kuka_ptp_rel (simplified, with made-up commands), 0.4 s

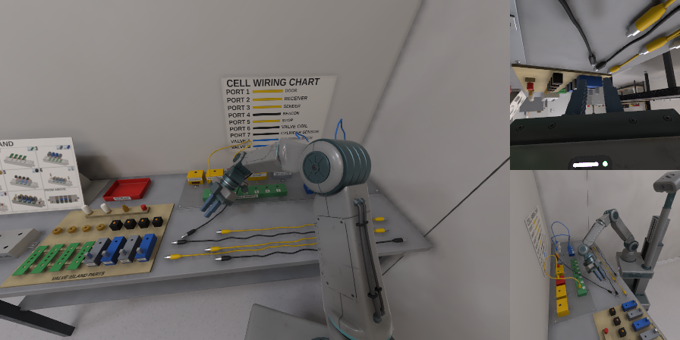R joints -18 36 28 94 38 67 62, 353 444 82, -60 49 -63, -63 -78 -2, 22. Torso joints 373. Base. Head 14 37. Camera 7 172 578, 77 20 -61, 25 -97 0

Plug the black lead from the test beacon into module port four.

PTP_REL {A1 0.37, A2 2.43, A3 1.11, A4 1.27, A5 1.45, A6 -2.59, A7 -0.89}
SET_torso({t1 1.0})
